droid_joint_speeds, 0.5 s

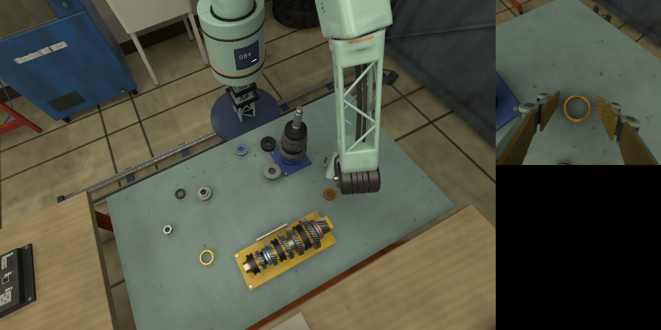R joints 5 62 87 27 58 26, 786 67 778, -35 41 -84, 77 64 0, 77. Torso joints 153. Camera 1006 -376 1618, -42 14 -90, 45 89 -7

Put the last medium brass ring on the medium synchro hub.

[0.00, 0.01, 0.00, 0.00, -0.02, -0.01, 0.74, 0.000]
